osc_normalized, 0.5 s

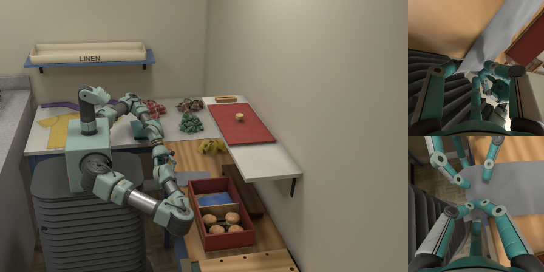R 353 32 16, 15 70 -69, 77 -52 -36, 0, tips 0 -6 148, 7 2 148, -9 7 150. L 362 96 17, 16 -76 -63, 91 -13 38, 33, tips 0 25 146, 21 -12 145, -20 -12 145. Base. Camera 127 -1540 1156, 22 85 -49, 97 -22 4

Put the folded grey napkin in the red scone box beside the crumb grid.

[0.000, 0.000, 0.000, 0.000, 0.000, 0.000, 0.53, 0.000, 0.000, 0.000, 0.000, 0.000, 0.000, 0.000, 0.000, 0.000, -0.028, 0.013, 0.043, 0.095, 0.014, -0.012, 0.51, 0.000, 0.051, 0.023, 0.069, -0.040, 0.037, -0.077, -0.041, 0.036, 0.000, 0.000, 0.000]
